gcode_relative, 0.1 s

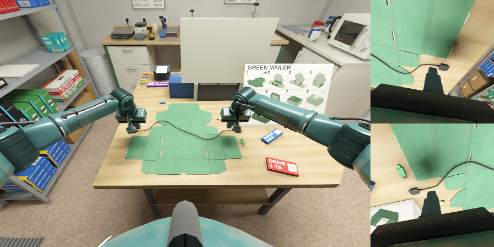R 634 -204 62, 33 0 -94, -1 100 0, 0. L 630 218 61, 33 1 -95, -1 100 0, 0. Base. Head 0 43. Camera 113 0 560, 73 0 -68, 0 -100 0

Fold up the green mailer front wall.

T1 G91 G1 X2.2 Y-0.6 Z-14.0 A0.0 B-0.8 C0.0 S0.0
T2 G91 G1 X2.3 Y0.5 Z-13.9 A0.0 B-0.6 C0.0 S0.2
